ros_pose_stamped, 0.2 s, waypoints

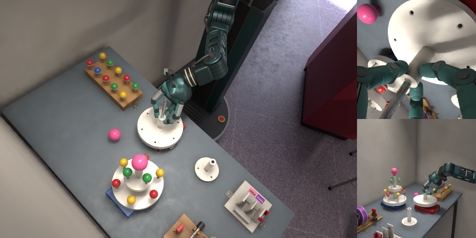R 498 104 127, 52 5 -86, -50 83 -25, 20, tips 0 -21 152, 12 7 151, -17 10 152. Camera 872 328 913, -45 -20 -87, -64 75 15
pose: {position: {x: 0.4980, y: 0.1039, z: 0.1273}, orientation: {x: -0.286, y: 0.920, z: -0.055, w: 0.263}}
gripper: {position: 0.0201}
thumb: {thumb_x: 0.0000, thumb_y: -0.0211, thumb_z: 0.1519}
index: {index_x: 0.0122, index_y: 0.0070, index_z: 0.1509}
middle: {middle_x: -0.0172, middle_y: 0.0099, middle_z: 0.1521}

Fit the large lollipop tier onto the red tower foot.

pose: {position: {x: 0.4973, y: 0.1036, z: 0.1196}, orientation: {x: -0.286, y: 0.920, z: -0.055, w: 0.264}}
gripper: {position: 0.0049}
thumb: {thumb_x: -0.0010, thumb_y: -0.0125, thumb_z: 0.1481}
index: {index_x: 0.0121, index_y: 0.0057, index_z: 0.1505}
middle: {middle_x: -0.0079, middle_y: -0.0012, middle_z: 0.1468}
